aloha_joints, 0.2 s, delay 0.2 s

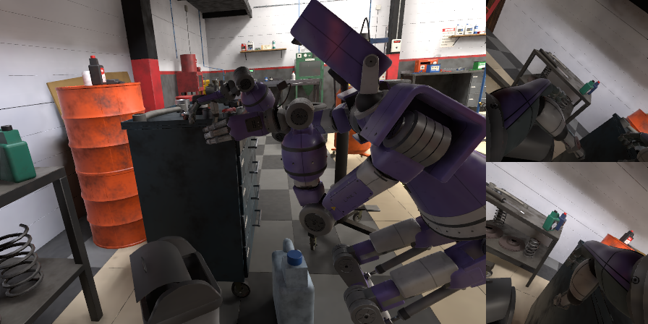R joints 108 35 -31 103 34 -96 37, 675 -209 931, 32 2 -95, 94 -10 32, 65, tips 15 6 125, 21 87 125, 4 87 126, -13 88 122. L joints 71 -20 -18 141 -17 -99 75, 547 18 955, 64 -71 -28, -74 -67 2, 96, tips 15 12 123, 21 -106 124, 4 -106 125, -13 -107 122. Torso joints 186. Camera 398 800 1102, 12 -95 -30, -99 -11 -6
[1.241, -0.348, -0.314, 2.467, -0.305, -1.725, 1.310, 1.00, 0.015, 0.012, 0.123, 0.021, -0.106, 0.124, 0.004, -0.106, 0.125, -0.013, -0.107, 0.122, 1.889, 0.608, -0.539, 1.795, 0.593, -1.670, 0.654, 0.68, 0.015, 0.006, 0.125, 0.021, 0.087, 0.125, 0.004, 0.087, 0.126, -0.013, 0.088, 0.122, 0.186]

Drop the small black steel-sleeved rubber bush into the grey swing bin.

[1.241, -0.348, -0.314, 2.467, -0.305, -1.725, 1.310, 1.00, 0.015, 0.012, 0.123, 0.021, -0.106, 0.124, 0.004, -0.106, 0.125, -0.013, -0.107, 0.122, 2.101, 0.626, -0.538, 1.572, 0.599, -1.754, 0.506, 0.68, 0.015, 0.006, 0.125, 0.021, 0.087, 0.125, 0.004, 0.087, 0.126, -0.012, 0.088, 0.122, 0.186]
